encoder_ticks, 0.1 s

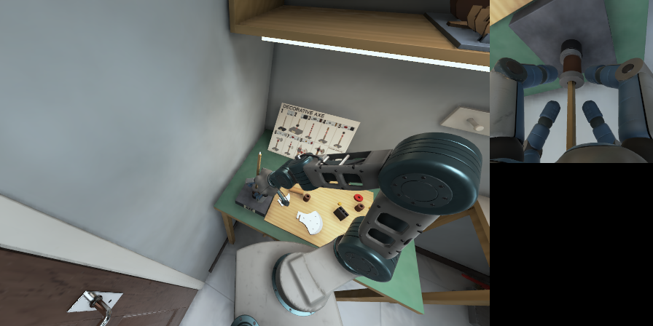R joints 69 -113 6 137 3 9 -40, 410 101 136, 38 29 -88, 6 94 33, 53, tips 0 -36 157, 36 0 157, 0 36 157, -36 0 157. Torso joints 584. Base. Camera 17 163 772, 64 0 -77, 0 -100 0
2827,765,2112,3609,2085,2151,1593,53,0,-36,157,36,0,157,0,36,157,-36,0,157,584,0,0,2048

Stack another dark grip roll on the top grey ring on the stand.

2854,752,2032,3636,2074,2215,1583,53,0,-36,157,36,0,157,0,35,157,-36,0,158,584,0,0,2048
